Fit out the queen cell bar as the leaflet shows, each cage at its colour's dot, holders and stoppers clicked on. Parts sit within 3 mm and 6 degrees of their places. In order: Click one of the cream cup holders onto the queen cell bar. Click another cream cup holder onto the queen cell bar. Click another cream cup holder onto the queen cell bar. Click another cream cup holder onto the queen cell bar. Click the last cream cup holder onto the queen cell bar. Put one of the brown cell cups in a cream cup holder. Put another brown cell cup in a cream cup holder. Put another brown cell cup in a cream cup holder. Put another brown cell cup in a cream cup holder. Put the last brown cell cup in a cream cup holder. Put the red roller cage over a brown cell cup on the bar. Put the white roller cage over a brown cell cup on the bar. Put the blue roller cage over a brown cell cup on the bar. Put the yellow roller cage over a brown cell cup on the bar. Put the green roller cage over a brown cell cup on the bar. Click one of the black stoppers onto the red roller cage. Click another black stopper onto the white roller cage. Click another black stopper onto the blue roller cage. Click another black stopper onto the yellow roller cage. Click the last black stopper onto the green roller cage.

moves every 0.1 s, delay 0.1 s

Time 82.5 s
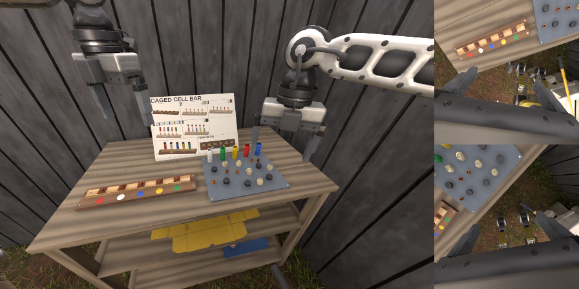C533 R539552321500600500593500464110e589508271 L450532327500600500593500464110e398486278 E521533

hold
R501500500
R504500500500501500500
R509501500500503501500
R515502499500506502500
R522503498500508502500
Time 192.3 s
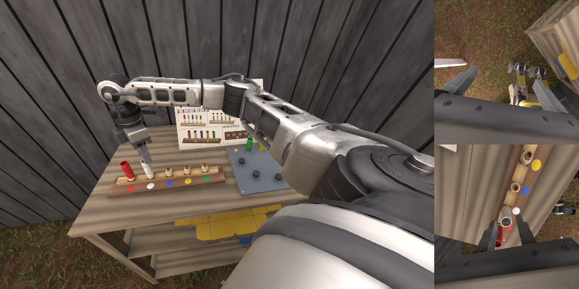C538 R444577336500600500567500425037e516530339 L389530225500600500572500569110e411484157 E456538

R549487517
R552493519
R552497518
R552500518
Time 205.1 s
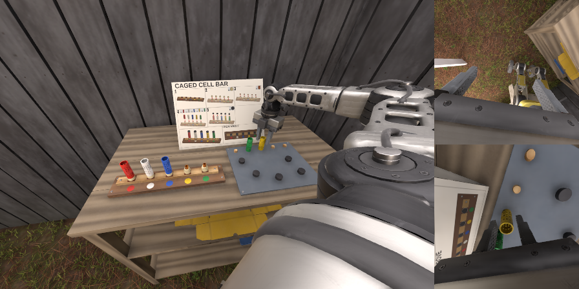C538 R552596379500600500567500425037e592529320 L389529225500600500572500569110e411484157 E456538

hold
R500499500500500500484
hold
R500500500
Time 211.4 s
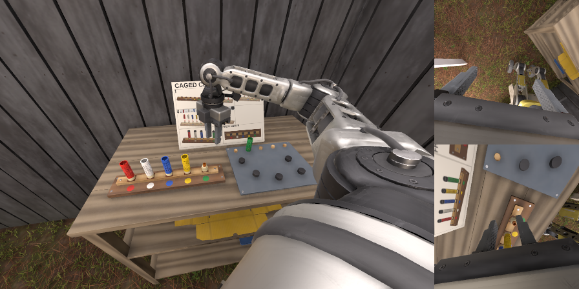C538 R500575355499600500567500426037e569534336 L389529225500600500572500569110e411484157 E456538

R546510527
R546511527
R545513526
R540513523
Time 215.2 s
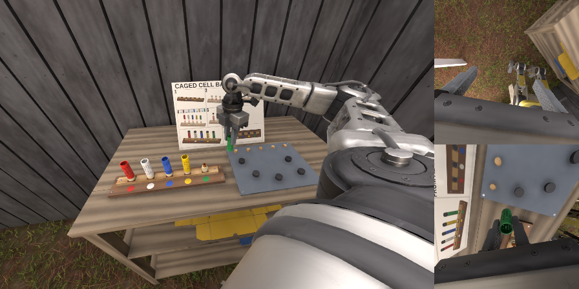C538 R511580358500600501560500420023e578533332 L389530225500600500572500569110e411484157 E456538

R460497471500506501500
R466500475500507501500
R474503481500507500500
R483505488499506500500
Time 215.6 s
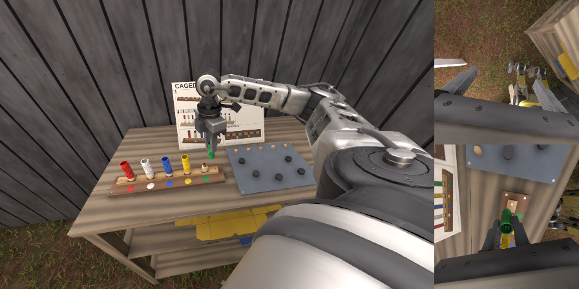C538 R494579345500600501552500415023e565536338 L389530225500600500572500569110e411484157 E456538

R492504494
hold
hold
hold
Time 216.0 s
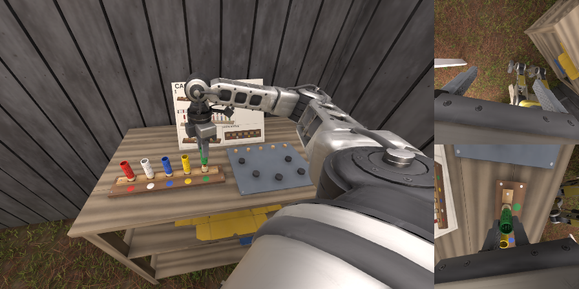C538 R489580342500600500547500412023e560537339 L389530225500600500572500569110e411484157 E456538

R500506500
R500511500e500499500
R500512501
R500509501
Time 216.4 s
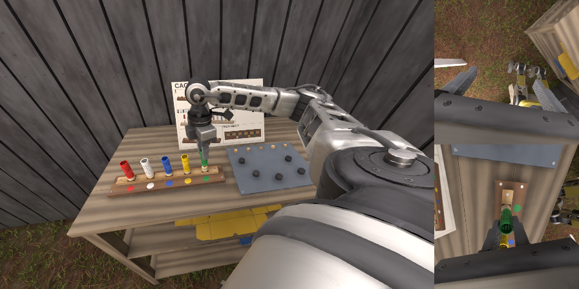C538 R489583342500600500547500412023e561537339 L389529225500600500572500569110e411484157 E456538

R500508500500497500500
R500507500500494500500
R500506500500491500500
R500505500500489500500
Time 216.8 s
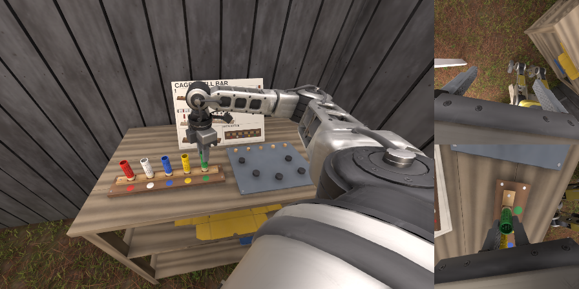C538 R489586342500600500553500415023e561537339 L389529225500600500572500569110e411484157 E456538

R500504500500488500500
R500503500500489500500
R500501500500493500500
hold
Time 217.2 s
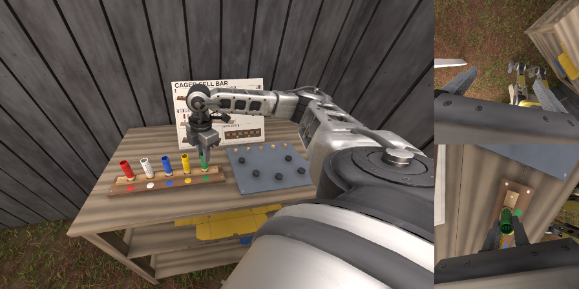C538 R489587342500600500566500425023e561538339 L389529225500600500572500569110e411484157 E456538

hold
R500501500500500500514
hold
hold
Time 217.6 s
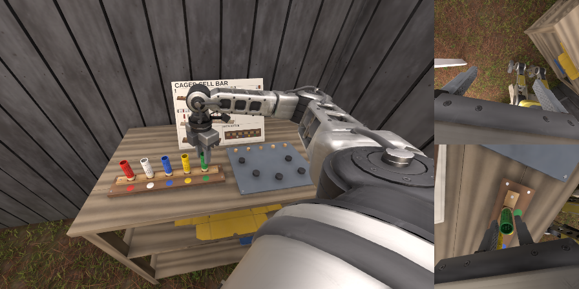C538 R489587342500600500567500425037e561538339 L389529225500600500572500569110e411484157 E456538

hold
R500498500
R500489500
R501479500
R508473503
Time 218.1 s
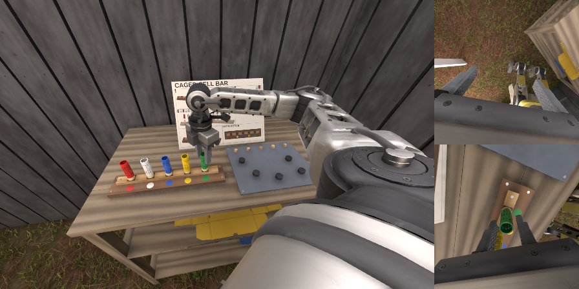C538 R489585342500600500567500425037e561537339 L389529225500600500572500569110e411484157 E456538

R517474507
R529488511
R539503515
R542514516
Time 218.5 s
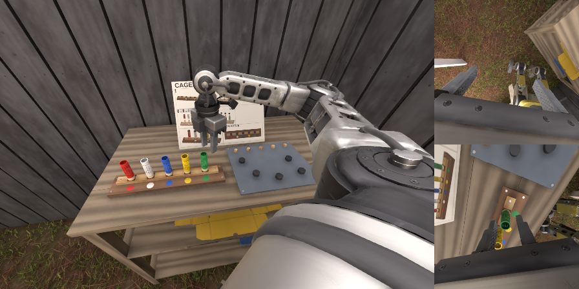C538 R496576345500600500567500425037e567534337 L389529225500600500572500569110e411484157 E456538

R541519516
R539524515
R537526514
R532525513
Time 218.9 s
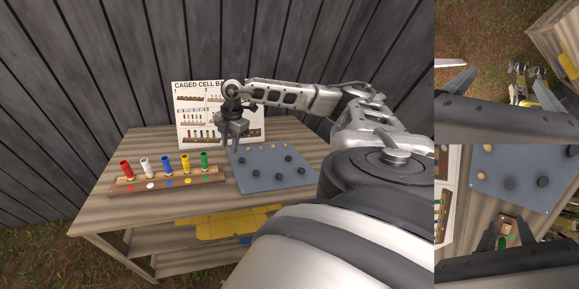C538 R514584352500600500567500425037e582533329 L389529225500600500572500569110e411484157 E456538

R527524510
R518520507
R510514504
R504507502
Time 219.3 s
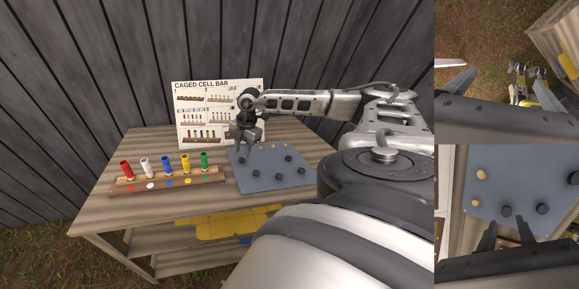C538 R526594356500600499567500426037e589531323 L389529225500600500572500569110e411484157 E456538

hold
hold
R500500500
R500502500
R499509500
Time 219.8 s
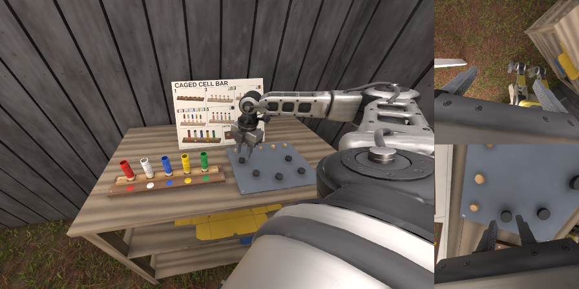C538 R527596356500600500567500425037e590531323 L389529225500600500572500569110e411484157 E456538

R499515500
R500516499
R500512500
R500507500
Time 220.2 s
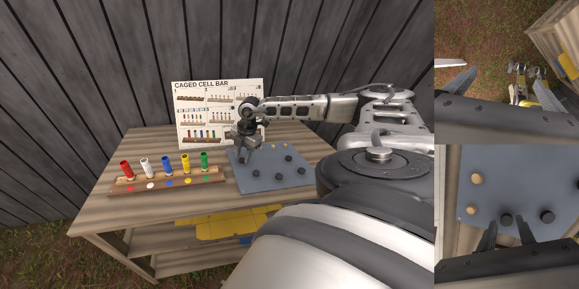C538 R527601356500600500567500425037e589531323 L389529225500600500572500569110e411484157 E456538

R499504500
R500502500
hold
R501500500500500500463
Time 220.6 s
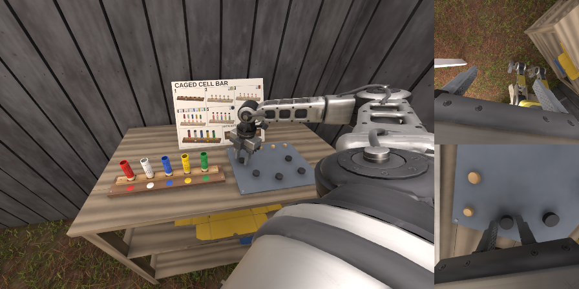C538 R527603356500600500567500425037e589532324 L389529225500600500572500569110e411484157 E456538

hold
hold
hold
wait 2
R499488500
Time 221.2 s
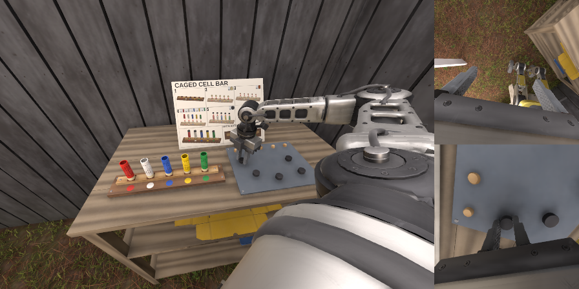C538 R527603356500600500567500426024e589532324 L389529225500600500572500569110e411484157 E456538

R496476499
R489467497
R480463495
R470464493
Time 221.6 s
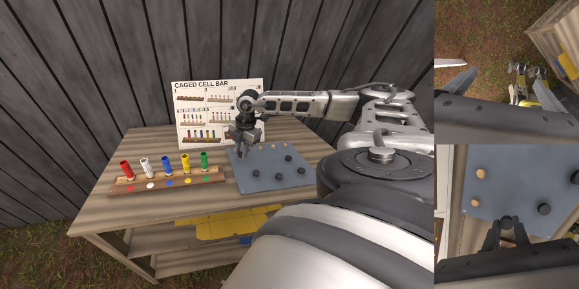C538 R524593356500600500567500425024e589531324 L389529225500600500572500569110e411484157 E456538

R463468491e474504520
R457474490e466503523
R454478489e461503523
R452483488
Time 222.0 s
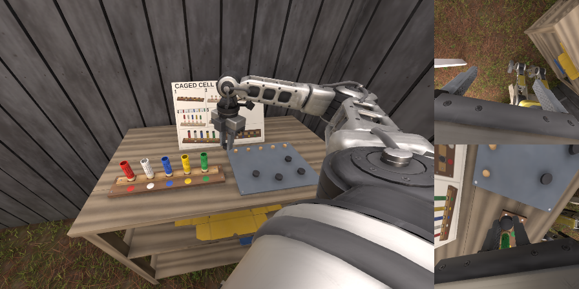C538 R507580352500600500567500426024e578533332 L389529225500600500572500569110e411484157 E456538

R451486488
R451488488
R451490488
R450492488
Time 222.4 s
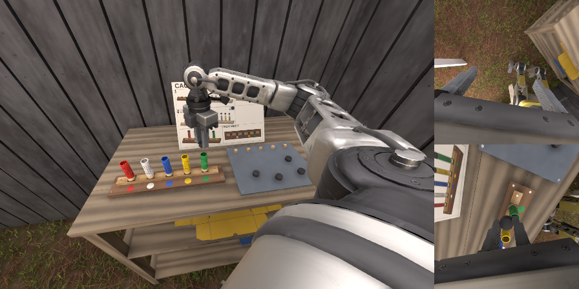C538 R486574347500600500567499426024e558535340 L389529225500600500572500569110e411484157 E456538

R450494488
R450496488e453490502
R449497488e453485499
R449497488
